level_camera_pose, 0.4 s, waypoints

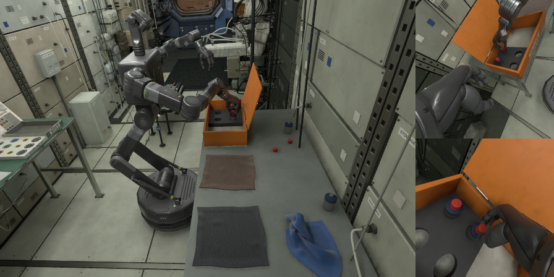R 108 713 1377, 0 100 0, 98 0 19, 14, tips 15 32 124, 24 63 125, 6 58 125, -10 43 56, -22 42 51. L -44 515 1676, 0 100 1, -78 -1 63, 41, tips 15 -19 124, 24 -75 125, 6 -75 125, -10 -40 66, -22 -39 59. Base. Camera 797, -4 55 84, 100 7 0
R527678594500600500598500519014t500500500i500500500m500500500r500500500l500500500 L489629669500600501422499563041t500500500i500500500m500500500r500500500l500500500 B500500500

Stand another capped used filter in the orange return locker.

R527678594500600500598500519016t500499500i500501500m500502500r500499501l501499501 L489629669500600501422499563042t500501500l501500500
